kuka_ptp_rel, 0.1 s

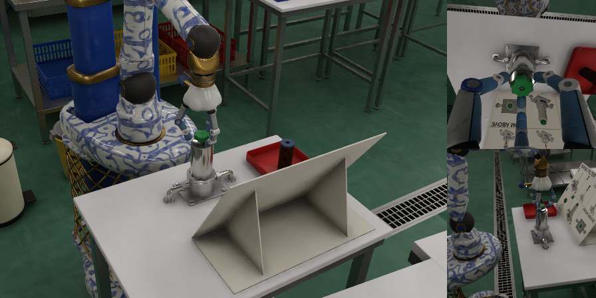R joints 13 3 0 103 0 75 -62, 423 -82 176, -1 0 -100, 66 76 0, 47, tips 0 -32 147, 27 16 146, -27 16 146. Torso joints 436. Camera 1206 -857 887, -56 61 -56, 72 69 4

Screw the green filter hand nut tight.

PTP_REL {A1 0.34, A2 0.05, A3 0.23, A4 -0.01, A5 0.17, A6 0.00, A7 -12.77}
